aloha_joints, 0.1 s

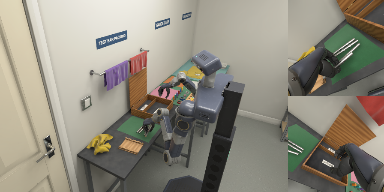R joints 64 59 -58 130 48 -101 37, 424 -240 1024, 11 0 -99, 99 0 11, 39, tips 15 20 124, 21 74 125, 4 74 125, -13 74 122, -27 76 110. L joints 4 13 -47 115 -16 -95 38, 408 34 854, 1 0 -100, -100 0 -1, 8, tips 16 -34 124, 21 -57 125, 5 -56 125, -13 -54 122, -27 -53 109. Torso joints 556. Base. Camera -173 1129 1831, 44 -76 -48, -86 -50 1
[0.077, 0.225, -0.812, 2.003, -0.275, -1.665, 0.672, 0.08, 0.016, -0.034, 0.124, 0.021, -0.057, 0.125, 0.005, -0.056, 0.125, -0.013, -0.054, 0.122, -0.027, -0.053, 0.109, 1.120, 1.032, -1.015, 2.276, 0.836, -1.769, 0.654, 0.40, 0.015, 0.020, 0.124, 0.021, 0.074, 0.125, 0.004, 0.074, 0.125, -0.013, 0.074, 0.122, -0.027, 0.076, 0.110, 0.556, 0.000, 0.000, 0.000]

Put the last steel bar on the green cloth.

[-0.011, 0.280, -0.831, 1.926, -0.278, -1.668, 0.781, 0.00, 0.015, -0.050, 0.118, 0.020, -0.048, 0.122, 0.004, -0.051, 0.123, -0.013, -0.052, 0.121, -0.027, -0.054, 0.109, 1.121, 1.031, -1.015, 2.277, 0.836, -1.769, 0.653, 0.40, 0.015, 0.020, 0.124, 0.021, 0.074, 0.125, 0.004, 0.074, 0.125, -0.013, 0.074, 0.122, -0.027, 0.076, 0.110, 0.556, 0.000, 0.000, 0.000]
